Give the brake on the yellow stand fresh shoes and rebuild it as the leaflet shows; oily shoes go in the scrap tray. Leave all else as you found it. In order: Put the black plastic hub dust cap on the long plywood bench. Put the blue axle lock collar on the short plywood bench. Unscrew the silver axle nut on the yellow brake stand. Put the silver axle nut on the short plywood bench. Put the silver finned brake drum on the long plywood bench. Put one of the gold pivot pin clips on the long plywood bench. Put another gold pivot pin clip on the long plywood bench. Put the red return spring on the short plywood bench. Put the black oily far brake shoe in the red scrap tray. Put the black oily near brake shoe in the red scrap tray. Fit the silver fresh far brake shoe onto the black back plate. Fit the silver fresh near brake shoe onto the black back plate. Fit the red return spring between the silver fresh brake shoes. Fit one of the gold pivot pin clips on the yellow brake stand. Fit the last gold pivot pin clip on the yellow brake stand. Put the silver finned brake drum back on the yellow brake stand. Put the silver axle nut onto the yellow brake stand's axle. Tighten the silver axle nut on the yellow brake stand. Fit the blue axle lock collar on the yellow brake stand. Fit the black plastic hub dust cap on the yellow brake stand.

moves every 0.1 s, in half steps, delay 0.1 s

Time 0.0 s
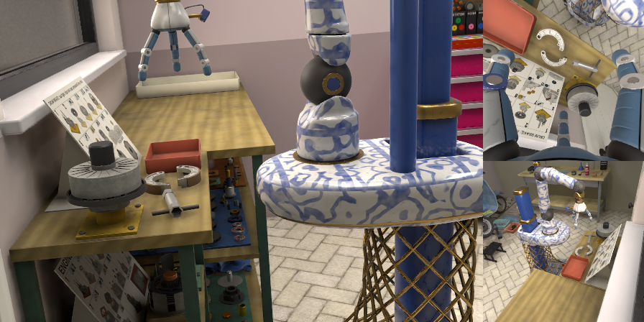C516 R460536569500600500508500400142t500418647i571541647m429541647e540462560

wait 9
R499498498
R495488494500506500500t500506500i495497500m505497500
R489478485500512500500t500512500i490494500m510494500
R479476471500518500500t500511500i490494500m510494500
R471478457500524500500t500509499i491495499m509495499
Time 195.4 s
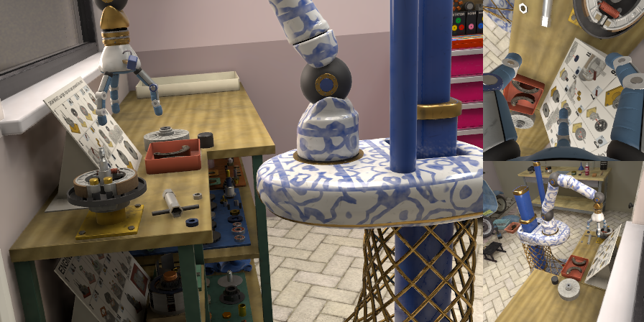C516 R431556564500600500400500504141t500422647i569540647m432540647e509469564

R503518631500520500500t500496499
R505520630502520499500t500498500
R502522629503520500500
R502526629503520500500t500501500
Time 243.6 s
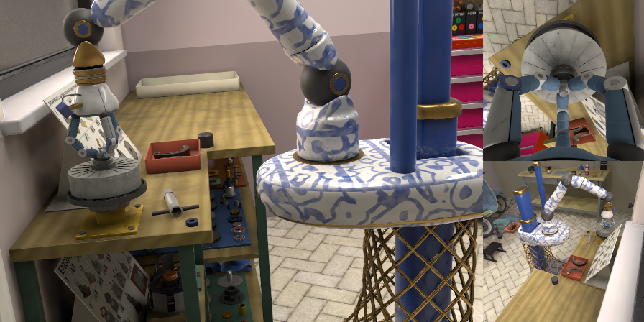C516 R426570518500600500447500585014t500485632i512508632m487506632e499478537

R500498500500566500500
R500498500500564500500
R500498500501564502500
R500498500501564502500
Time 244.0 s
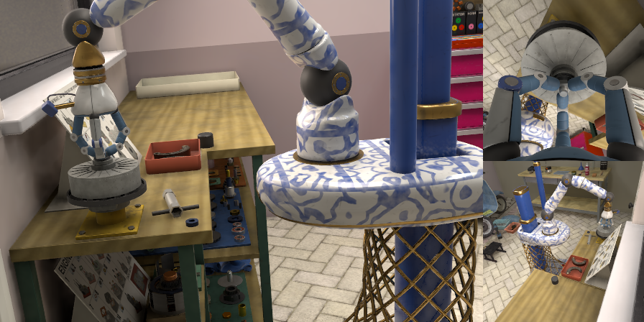C516 R426571518500600500494500600013t500485632i512508632m487506632e499478534

R500498500500566500500
R500498500500564500500t500515488i481483481m524491479
R500498500500564500500t500512492i486485487m520494485
R500498500500564500500m519494485
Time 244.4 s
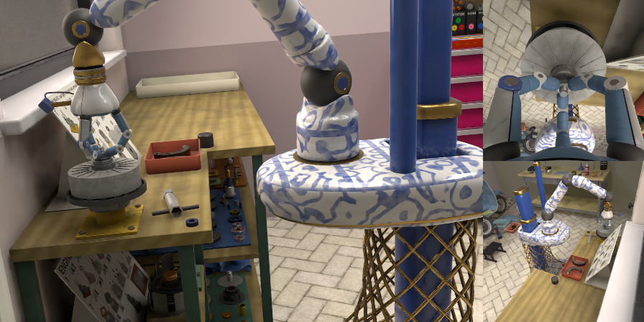C516 R426571518500600500541500591014t500485632i513508632m487506632e500479532

R500498500500564500500
R500498500501566502500t500513491i484486485m519493484
R500500500501566502500t500515489i480485482m521491482
R498500501500566500500t500517487i478485479m522489479
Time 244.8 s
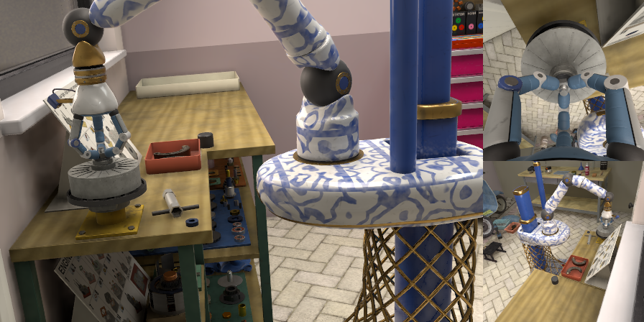C516 R426570518500600500579500561015t500485632i515507633m489508632e501479528

R498500501498562501500t500518486i476485477m522488478
R498500501500538500500
R500500500500486500500m521487478
hold
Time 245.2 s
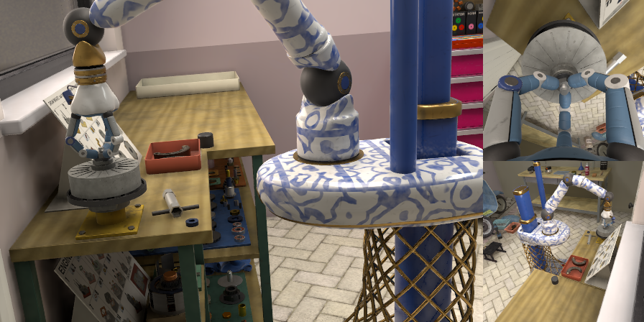C516 R426570517500600500595500533015t500485633i516506633m489509632e501480527

hold
hold
hold
R498500501500498500500t500512491i483489486m516491487
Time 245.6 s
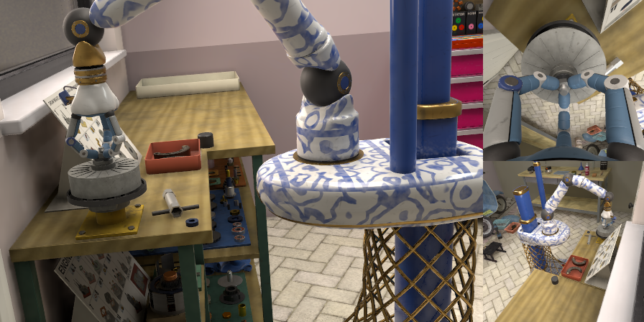C516 R426570518500600500591500542014t500485633i515507633m488508632e501479527

R500500500500496500500t500503498i495497497m504498497
R500500500500494500500t500499500i501500500m500501500
R500500500500488500500t500498500i501501500m499501500
R500498500502458499500t500498500i502501500m498501500
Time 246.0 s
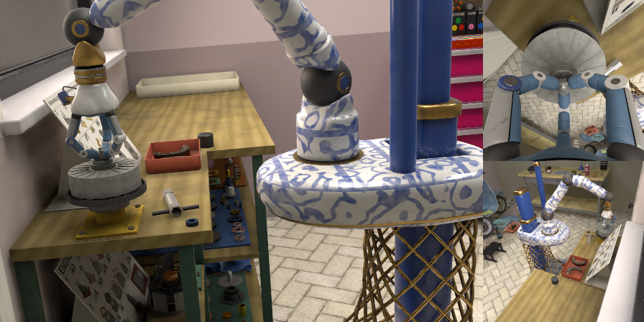C516 R426570518500600500588500547017t500483633i516508634m488508632e501479528

R498498501500428497500t500497500i502501500m498501500
R498498501499414498500t500494500i506503499m494503500
R500498503500414500500t500493500i506504499m493504500
R500498503500412500500t500495500i504503499m493503500
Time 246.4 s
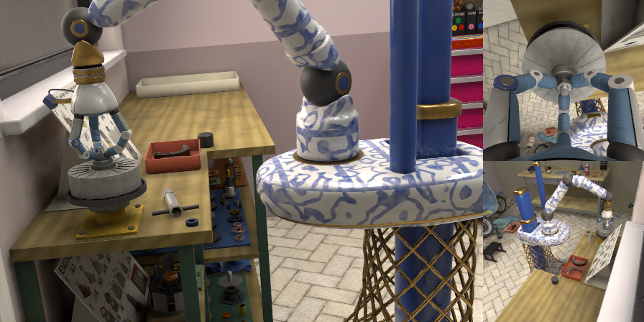C516 R426570518500600500548500588028t500478633i520510633m483511632e500479531

R498498501499416498500i501502500
R500498500499446498500m498500501
hold
hold
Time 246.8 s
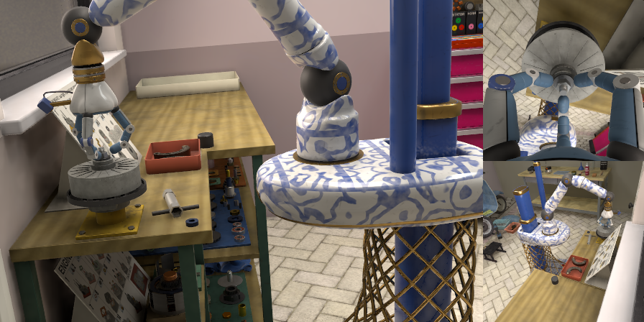C516 R425570518500600500509500600034t500475633i522512633m478512633e499478534

hold
R501500502500486500500t500504500i497499500m503499500
R501498502500470500500t500506500i495497500m505497500
R500498500500474500500
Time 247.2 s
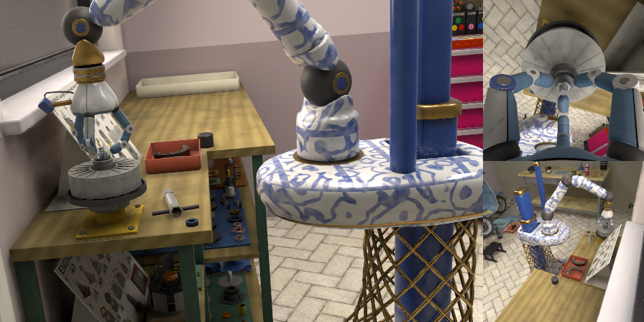C516 R426570518500600500498500600028t500478633i519511633m481511633e499478535

R500500500500486500500t500504500i495497500m505497500
Rt500503500i495497500m505497500
Rt500503500i495497500m505497500
Rt500504500i495497500m505497500
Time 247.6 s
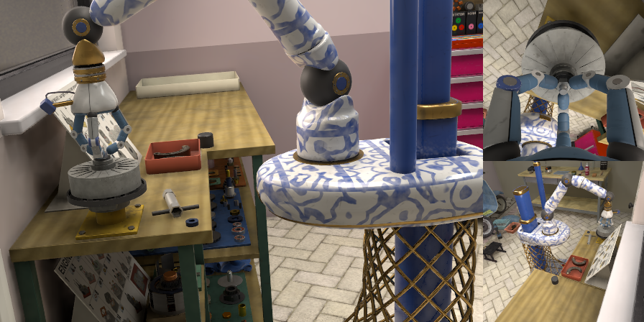C516 R426570518500600500492500600017t500483633i514508633m486508633e499478535

Rt500504499i499500499m501500499
Rt500503497i494497495m506497495
R500500500t500510492i485491487m515491487
Rt500516488i477487479m523487479
hold
Rt500516488
R500502500i477487479m523487479
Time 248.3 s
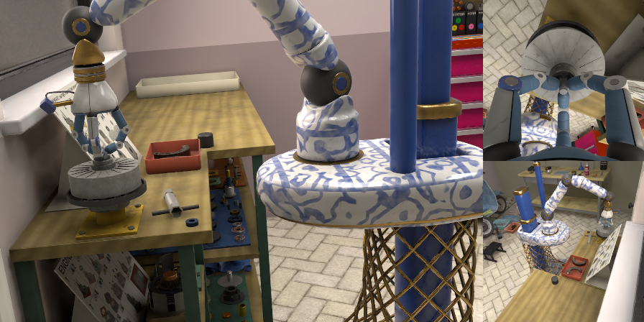C516 R426570518500600500492500600013t500485632i513507632m488507632e499478535

Rt500517487i476486478m523487478
R500504500500498500500i476486477m524486477
R500506500
hold
R500508500
hold
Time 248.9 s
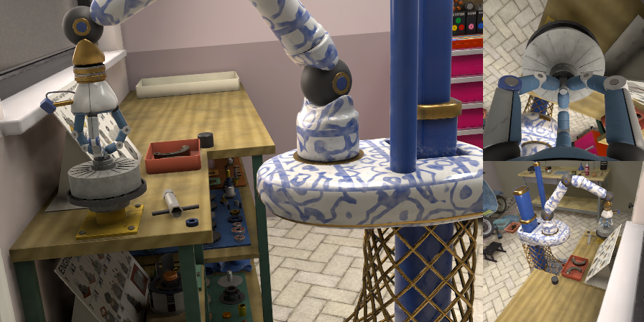C516 R426570518500600500492500600013t500485632i513507632m488507632e499478535

hold
R500508500500506500500
R500508500500512500500
R500506500500520500500
R500506500500526500500
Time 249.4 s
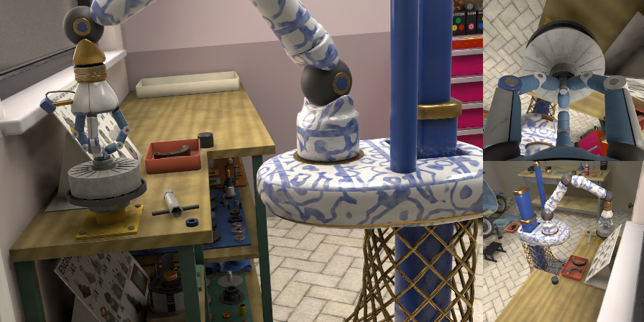C516 R426570518500600500500500600013t500485632i513507632m488507632e500478535

R500508500500522500500
R498508501502516499500
R498506501502514499500
R498506501500514500500
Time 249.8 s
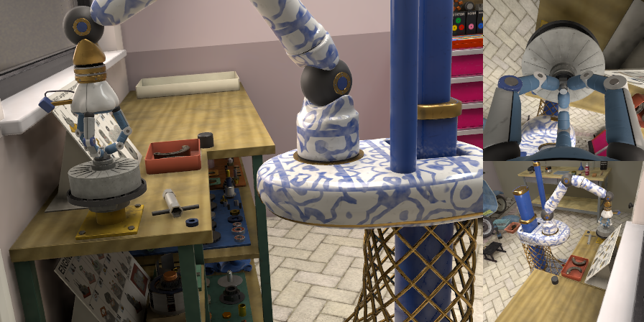C516 R426570518500600500511500599013t500485632i513507632m488507632e500478534

R498508501500514500500
R498508501500514500500
R498508501499514498500
R498500501500498500500
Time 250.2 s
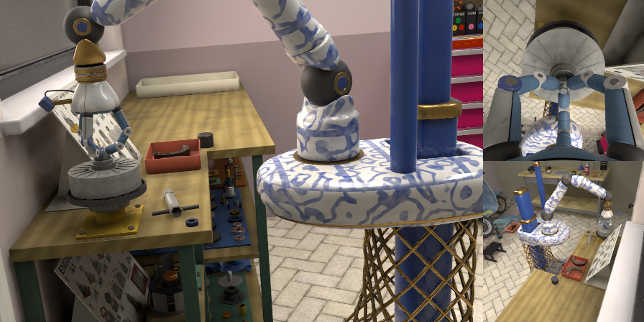C516 R426570518500600500519500598014t500485632i514507632m488508632e500478534

hold
hold
hold
hold
R500500500500498500500t500513490i480490483m518489484
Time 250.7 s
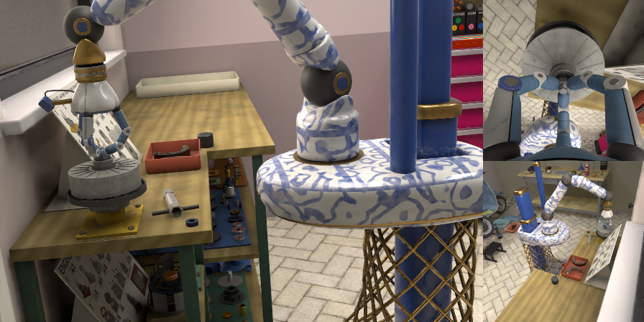C516 R426569518499600500516500599013t500485632i513507633m488507632e500478534

R500500500500494497500t500505497i492496495m507496495
R500500500500492497500t500499500i501500500m500501500
R500500500500492500500t500498500m499501500
R500500500500492500500t500497500i502501500m498501500
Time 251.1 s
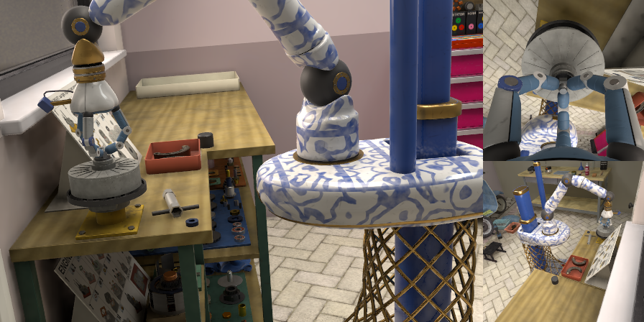C516 R426569518500600500510500599014t500484632i513507633m488507632e500478534

R500496500500492500500t500497500i503501500m498502500
R502470499500494500500t500495500i506503500m494503500
R515448497500494500500t500493500i508505500m492505500
R558466488500488500500i506504500
